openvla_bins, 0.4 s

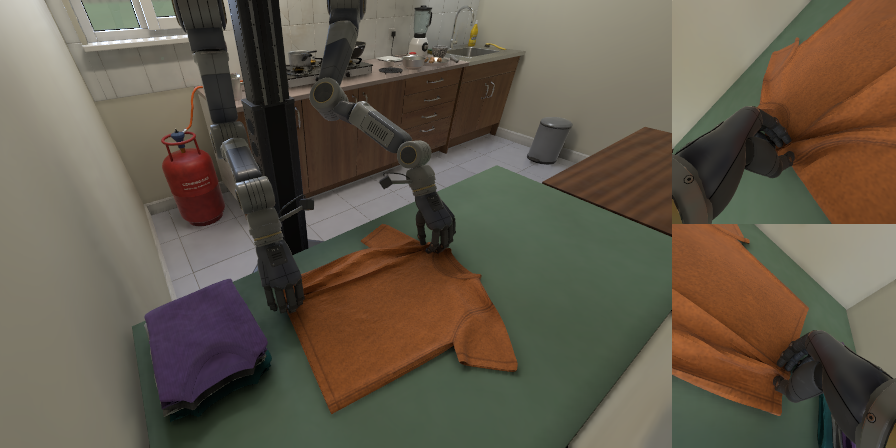R -97 162 675, 2 80 60, 45 53 -72, 16, tips 15 34 123, 21 63 125, 4 65 125, -12 63 122, -28 65 110. L 238 55 802, 3 80 60, -45 -53 72, 14, tips 15 -34 123, 21 -62 125, 4 -65 125, -12 -64 122, -27 -65 109. Base. Camera 1354, -2 -79 -61

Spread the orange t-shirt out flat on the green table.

128 128 127 128 128 128 0 129 143 122 127 119 125 128 123 126 128 127 128 128 127 128 129 128 128 128 128 128 26 129 119 126 128 132 127 128 129 128 128 132 128 128 132 128 128 128 128
